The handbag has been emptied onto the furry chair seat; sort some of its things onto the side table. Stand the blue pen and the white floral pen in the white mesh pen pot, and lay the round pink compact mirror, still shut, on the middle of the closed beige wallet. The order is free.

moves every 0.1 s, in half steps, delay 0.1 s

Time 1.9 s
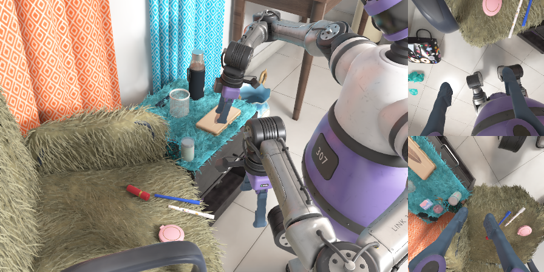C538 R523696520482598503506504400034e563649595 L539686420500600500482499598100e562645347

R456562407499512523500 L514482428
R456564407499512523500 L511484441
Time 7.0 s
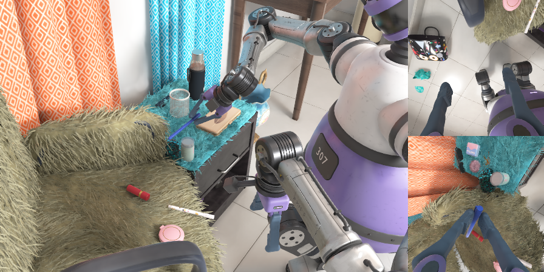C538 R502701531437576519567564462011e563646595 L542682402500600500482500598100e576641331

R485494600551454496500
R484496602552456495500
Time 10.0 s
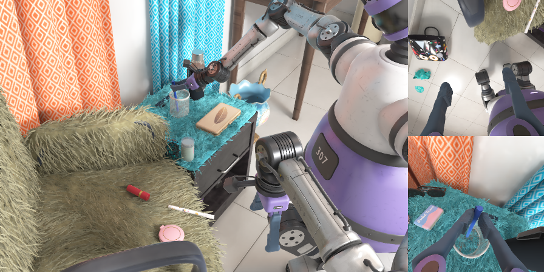C538 R482729619423554534541500591011e578639603 L542682402500600500482500598100e576641331

hold
R500500500
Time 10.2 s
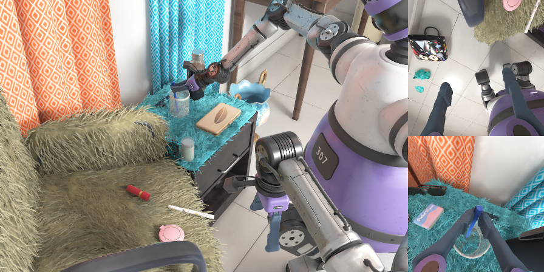C538 R482730619423555534540500592011e578640603 L542682402500600500482500598100e576641331

hold
R500500500500500500523
hold
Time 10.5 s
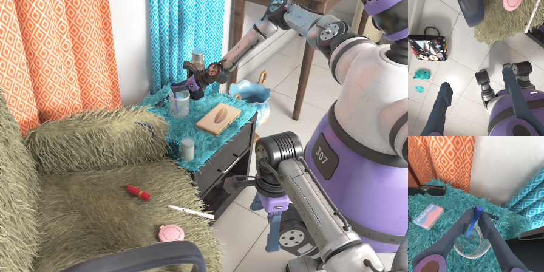C538 R482730619423555534540500592011e578640603 L542682402500600500482500598100e576641331

hold
hold
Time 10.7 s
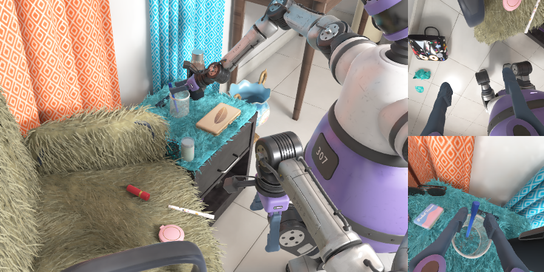C538 R482730619423555534540500592034e578640603 L542682402500600500482500598100e576641331

R504496498
R519470493
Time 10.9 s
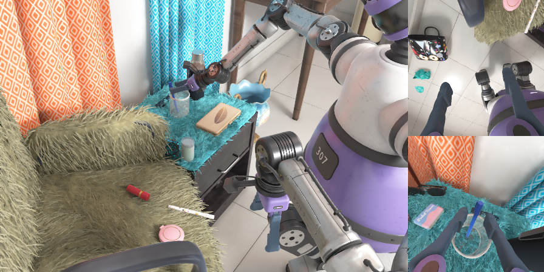C538 R483730619423555534540500592034e578639603 L542682402500600500482500598100e576641331

R535442480497502500500
R547432451486508501500
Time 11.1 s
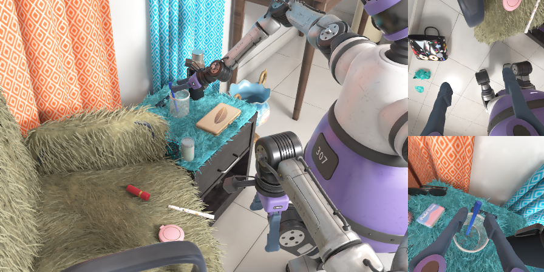C538 R485726618423555534541500591034e580637604 L542682402500600500482500598100e576641331

R548438423475516502500
R535464398463524503500
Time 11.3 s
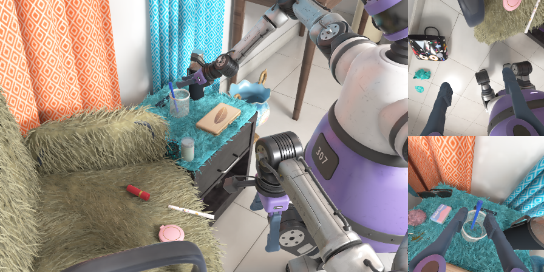C538 R491718612425557533545507589034e586631606 L542682402500600500482500598100e576641331

R523492380455530504500
R517506372449536504500
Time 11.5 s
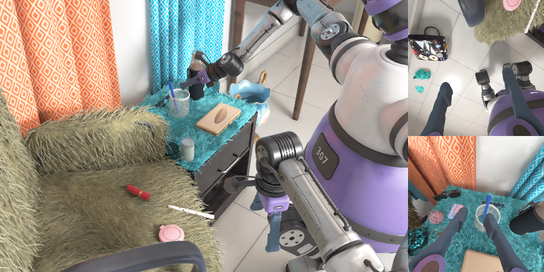C538 R494715600427560532553520582034e589627606 L542682402500600500482500598100e576641331

R514508375448540503500
R515508384449542501500
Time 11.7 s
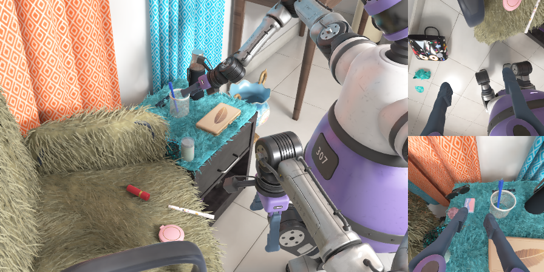C538 R496716586431565530564536568034e587629606 L542682402500600500482500598100e576641331

R514506388449544501500
R516506392450548500500
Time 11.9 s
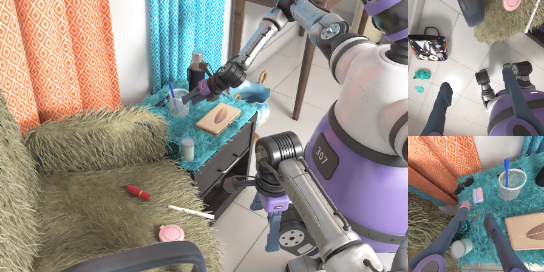C538 R498717573435571528573548549034e583633605 L542682402500600500482500598100e576641331

R515506397452548501500
R515506400455548501500e446534477
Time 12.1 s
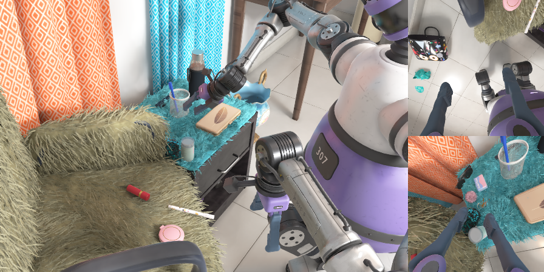C538 R500717562440576526580555525034e578637603 L542682402500600500482500598100e576641331

R514506401454550498500 Le499496502
R511504401457552498500
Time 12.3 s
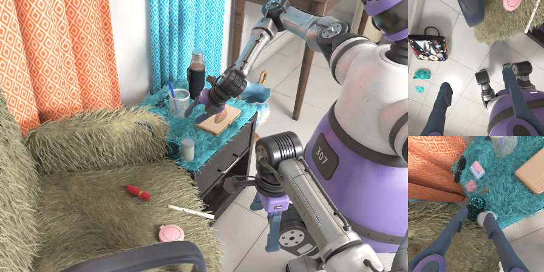C538 R502718548446581522582557493034e570642599 L542682402500600500482500598100e576641331

R515506402459554496500
R515506402460556495500
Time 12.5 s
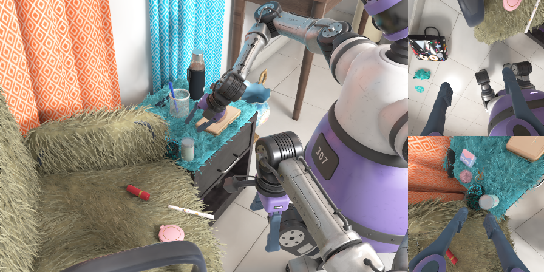C538 R503718540450584520580554474034e566645597 L542682402500600500482500598100e576641331

R514504401463556494500
R514506401466556494500
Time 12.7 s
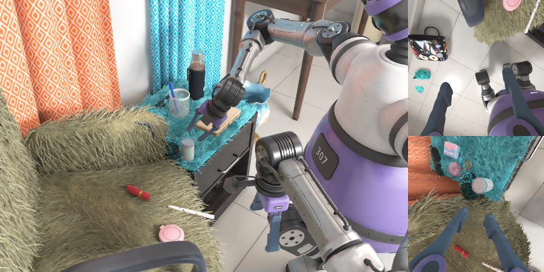C538 R505719529456588518573547450034e560650593 L542682402500600500482500598100e576641331

R515506400467558493500
R514504394467560493500
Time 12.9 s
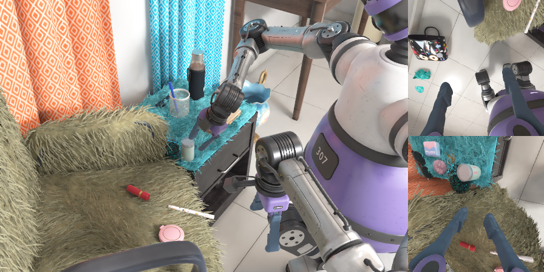C538 R506719518461591515561538430034e554655587 L542682402500600500482500598100e576641331

R514504391468560491500
R515508387472560489500e458554411
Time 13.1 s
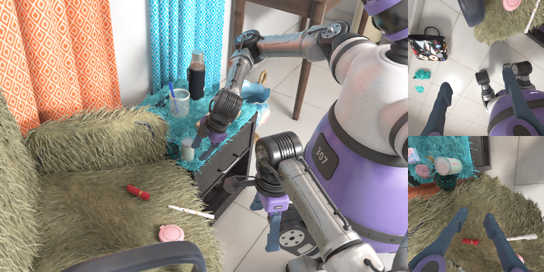C538 R508720503469594511539523411034e546665574 L542682402500600500482500598100e576641331

R518512381475562489500e463554402
R518518381477558490500e474554399
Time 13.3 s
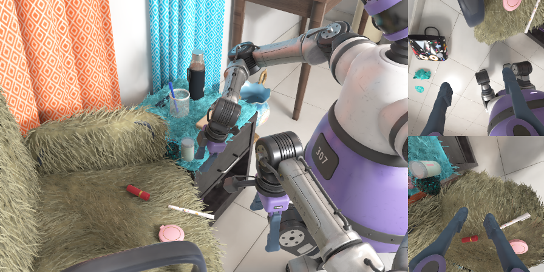C538 R510721493474596509524516404034e544668569 L542682402500600500482500598100e576641331

R517526385479552490500e485554400
R512536403485542493500e496546412
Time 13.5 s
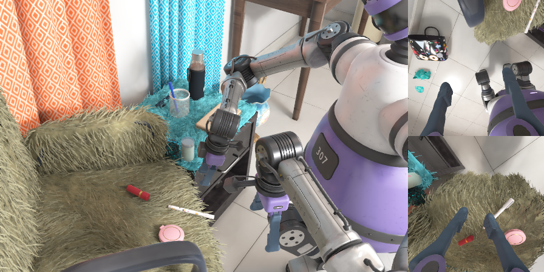C538 R512723480479598506503507400034e541674558 L542682402500600500482500598100e576641331

R511546423490534494500e504538430
R507548446493522496500
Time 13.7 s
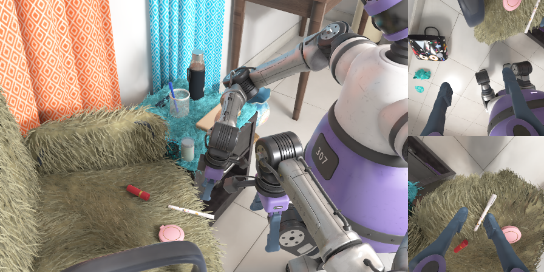C538 R513727470483598505488503401034e540679547 L542682402500600500482500598100e576641331

R506546466496512499500
R504526483
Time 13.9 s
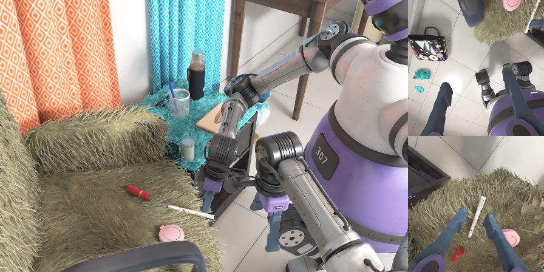C538 R514733465485599504481501402034e541683541 L542682402500600500482500598100e576641331

R501508496
R500500500498500499500
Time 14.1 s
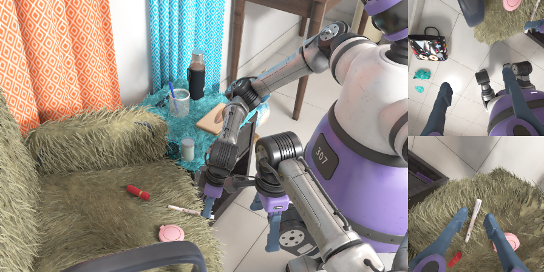C538 R514735463485599504480500402034e542684539 L542682402500600500482500598100e576641331

R499500502
hold
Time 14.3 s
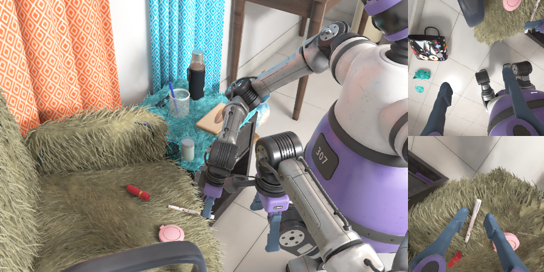C538 R514735463486599503479500402034e542684539 L542682402500600500482500598100e576641331

hold
R500500500
R500506500499500502490
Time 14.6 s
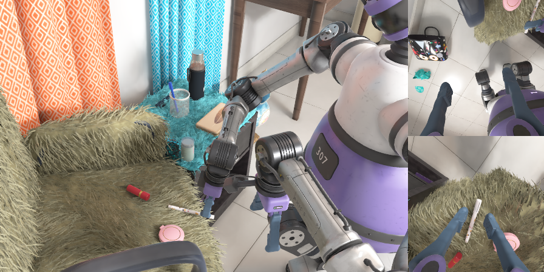C538 R514735463486599503479500402034e542684539 L542682402500600500482500598100e576641331

R500516500
R502524501
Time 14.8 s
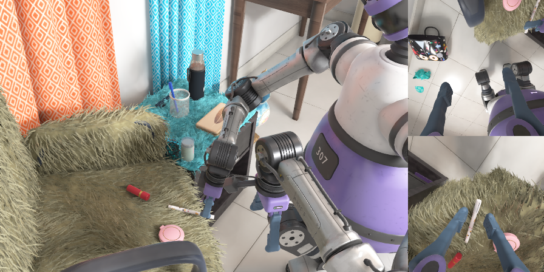C538 R514737464485599503479500402034e542685540 L542682402500600500482500598100e576641331

R503524500502498501500
R501522498
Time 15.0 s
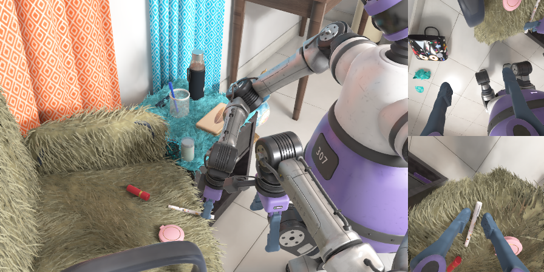C538 R514739464485599503480500402024e543685540 L542682402500600500482500598100e576641331

R500518500
R500514500
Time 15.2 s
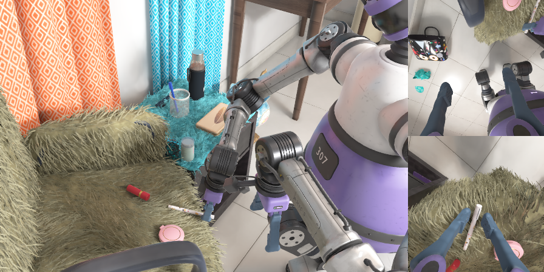C538 R514741463484599503480500402024e543686539 L542682402500600500482500598100e576641331

R500510500
R500508500
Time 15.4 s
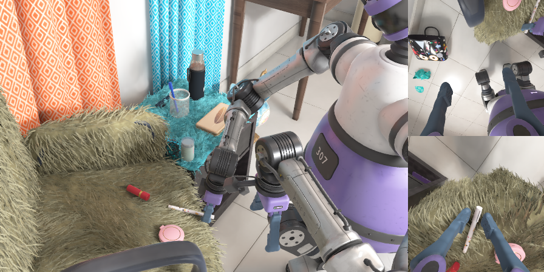C538 R514743463485599503480500402024e544687539 L542682402500600500482500598100e576641331

hold
hold
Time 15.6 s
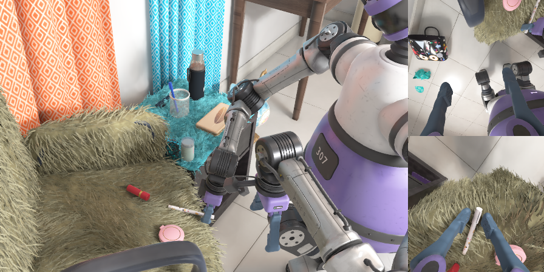C538 R514743463485599503480500402024e544687539 L542682402500600500482500598100e576641331

R500500500500500500476
hold
hold
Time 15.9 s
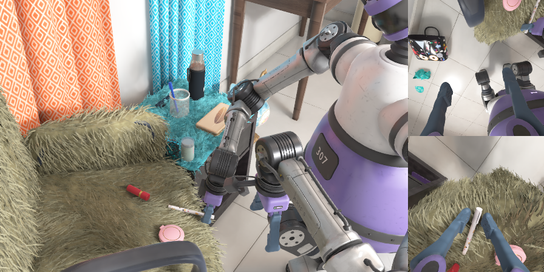C538 R514743463484599503480500402024e544687539 L542682402500600500482500598100e576641331

hold
hold
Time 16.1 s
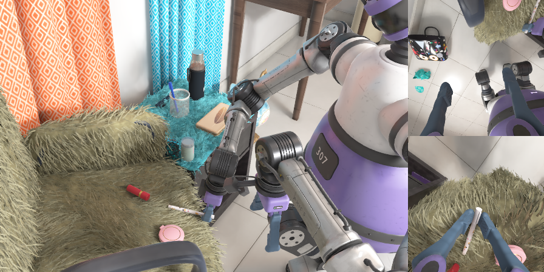C538 R514743463485599503480500402011e544687539 L542682402500600500482500598100e576641331

hold
R500464500
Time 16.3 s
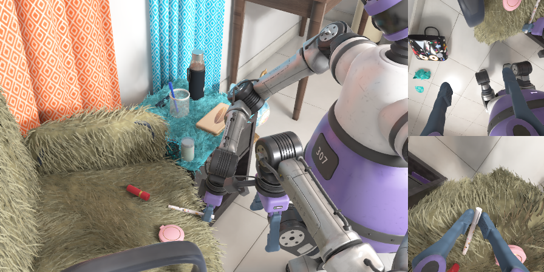C538 R514743463485599503480500402011e544687539 L542682402500600500482500598100e576641331

R500426500500498500500
R499400502505492504500e467464501
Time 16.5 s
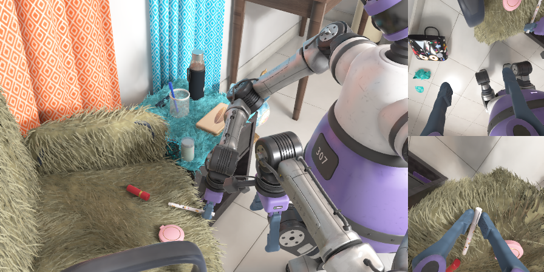C538 R514735463484599503481500402010e543685540 L542682402500600500482500598100e576641331

R499388507510482506500
R495386525518470510500e454438505
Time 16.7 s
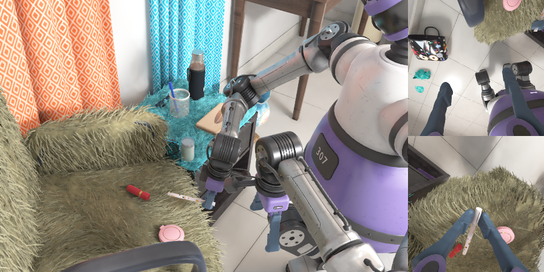C538 R514723464481598505487502401010e538680540 L542682402500600500482500598100e576641331

R491394548525462514500e444404526
R488420579531456513500e446374554
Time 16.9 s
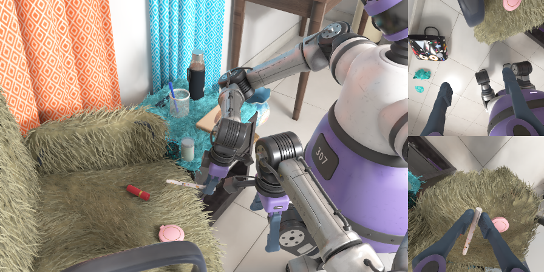C538 R513711469475596510501511401010e532670542 L542682402500600500482500598100e576641331

R484446605536452513500e465370575
R482472616541450511500e492404580
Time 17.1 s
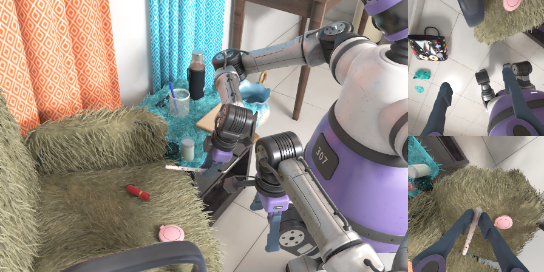C538 R512705480467593517518524405010e528656551 L542682402500600500482500598100e576641331

R482488616542450509500e513438577
R483496612543452508500e522456569
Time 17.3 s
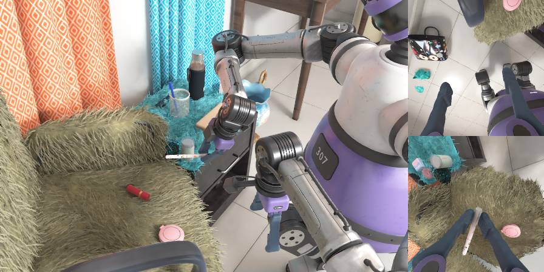C538 R510703489461589523530535412010e528652555 L542682402500600500482500598100e576641331

R484496608546454508500e526462562
R483494603550456506500
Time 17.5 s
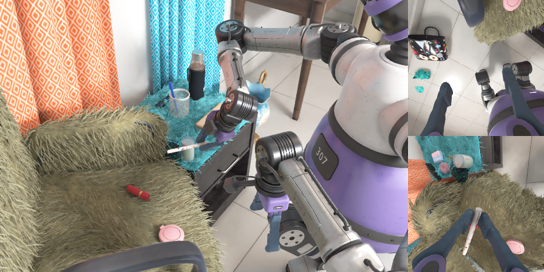C538 R508703502454584529544550425010e531647563 L542682402500600500482500598100e576641331

R484494602551458504500
R486494599553462503500
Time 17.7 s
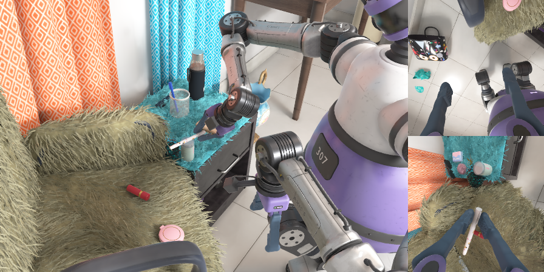C538 R506702513446576536554564445010e534643570 L542682402500600500482500598100e576641331

R485494598554464501500
R485494598557466498500
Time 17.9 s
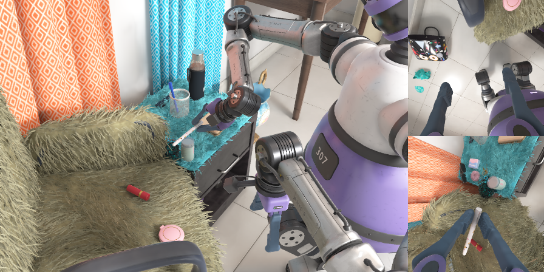C538 R505702524440568542559573467010e538640576 L542682402500600500482500598100e576641331

R486494596558468497500
R486492596556470496500
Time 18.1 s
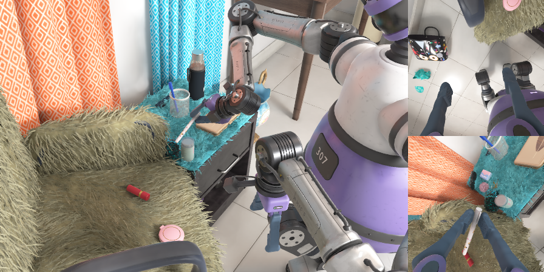C538 R503701535435559548563577491010e542638581 L542682402500600500482500598100e576641331

R485492598558472494500
R486494599561476494500e560508546
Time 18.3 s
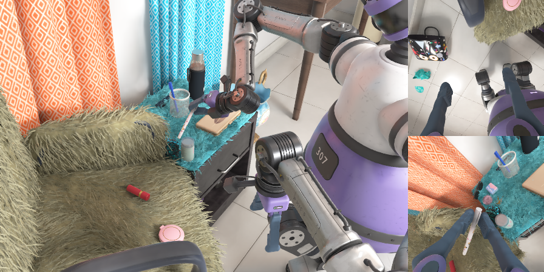C538 R501700545430549552564575515010e547636586 L542682402500600500482500598100e576641331

R487494602563480494500e569518549
R487492607563482491500e573512544
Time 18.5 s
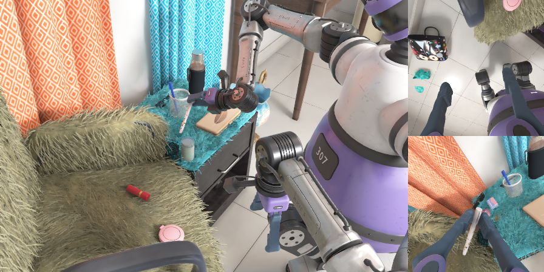C538 R500700556427538556564568537010e554636591 L542682402500600500482500598100e576641331

R485490610563484491500e572506538
R485492613564488489500e561498531
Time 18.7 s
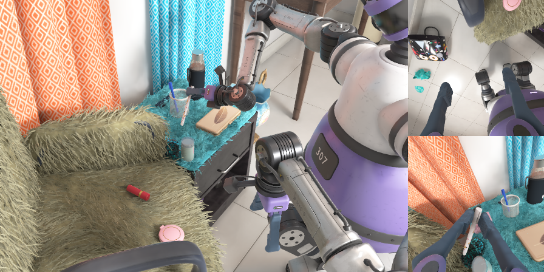C538 R498699568424527559563554556010e562638596 L542682402500600500482500598100e576641331

R485494619563492488500e551494523
R484494618556496490500e547496519
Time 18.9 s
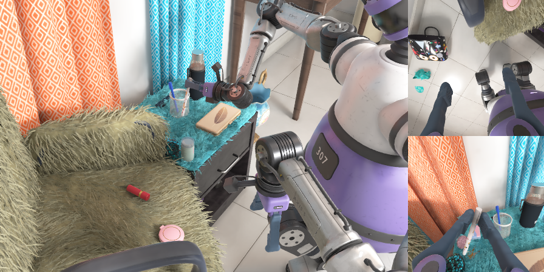C538 R496698584422513562562531572010e571637601 L542682402500600500482500598100e576641331

R485496613549498492500e534496513
R488502600541500493500
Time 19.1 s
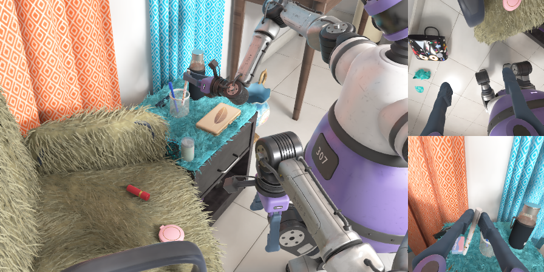C538 R494697597422503563562515577010e575637602 L542682402500600500482500598100e576641331

R490510586531502495500
R492516567518502497500
